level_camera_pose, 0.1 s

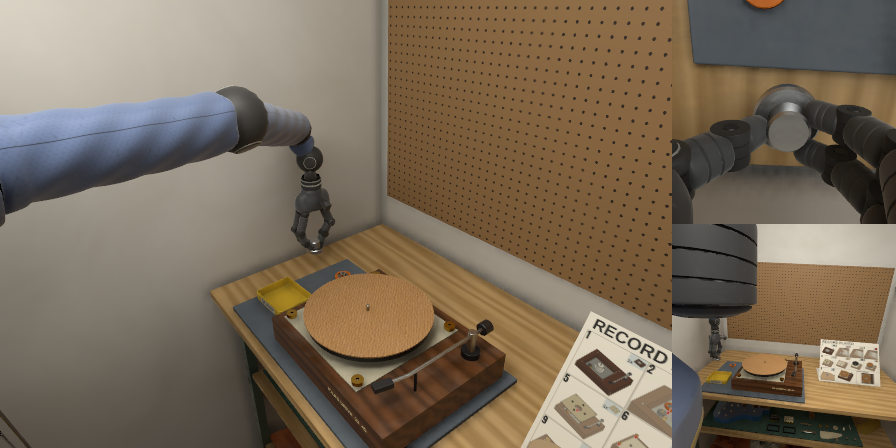R -100 694 1221, -2 100 -1, -82 -2 -57, 20, tips 0 -22 176, 15 23 178, -15 18 177. Base. Camera 796, -2 47 88, 100 5 0
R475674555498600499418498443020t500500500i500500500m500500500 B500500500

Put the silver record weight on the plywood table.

R475682558500600500418500443005t500515494i500484494m500491497
